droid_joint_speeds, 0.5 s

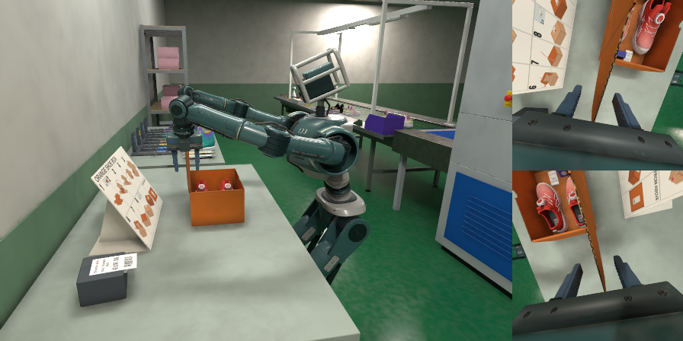R joints 107 29 -86 55 -74 103 -60, 577 -210 267, -1 20 -98, 100 1 -1, 58. L joints 106 31 -86 53 -74 104 -63, 580 232 263, -2 -20 -98, -100 0 2, 57. Torso joints 337. Base. Camera 548 1326 587, -18 -94 -30, -98 18 1

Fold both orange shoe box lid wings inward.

[-0.01, 0.00, 0.00, 0.01, -0.01, -0.01, 0.00, 1.00, -0.01, 0.00, 0.00, 0.01, 0.00, -0.01, 0.00, 1.00, 0.000, 0.000, 0.000, 0.000]
